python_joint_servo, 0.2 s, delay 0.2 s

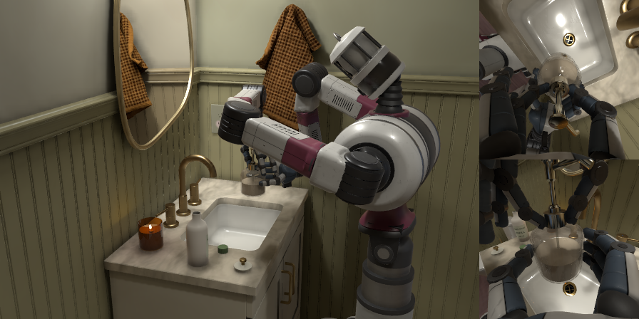R joints 124 -4 -11 126 -58 99 91, 511 -99 291, 57 82 -7, 82 -57 1, 74, tips 0 -48 145, 23 43 146, 0 44 146, -23 44 146. L joints 109 -1 87 73 -75 -92 -129, 518 -89 344, -1 0 -100, 92 -38 -1, 24, tips 0 22 144, 23 -78 145, 0 -21 146, -23 -78 145. Torso joints 219. Camera -231 1289 851, 48 -82 -30, -86 -50 0
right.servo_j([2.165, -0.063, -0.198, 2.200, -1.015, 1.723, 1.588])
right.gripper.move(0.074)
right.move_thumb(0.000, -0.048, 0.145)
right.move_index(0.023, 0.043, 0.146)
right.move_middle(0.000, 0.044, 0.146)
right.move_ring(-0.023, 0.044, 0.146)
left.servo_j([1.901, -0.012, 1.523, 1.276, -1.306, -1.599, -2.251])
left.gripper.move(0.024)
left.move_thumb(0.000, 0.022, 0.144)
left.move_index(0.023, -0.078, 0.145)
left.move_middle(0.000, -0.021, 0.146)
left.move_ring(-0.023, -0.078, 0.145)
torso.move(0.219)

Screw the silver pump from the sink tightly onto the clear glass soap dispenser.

right.servo_j([2.165, -0.062, -0.198, 2.200, -1.016, 1.725, 1.590])
right.gripper.move(0.060)
right.move_thumb(0.000, -0.012, 0.138)
right.move_index(0.023, 0.022, 0.143)
right.move_middle(0.000, 0.023, 0.144)
right.move_ring(-0.023, 0.023, 0.143)
left.servo_j([1.866, -0.006, 1.564, 1.295, -1.358, -1.626, -2.904])
left.gripper.move(0.010)
left.move_thumb(0.000, 0.010, 0.140)
left.move_middle(0.000, -0.004, 0.141)
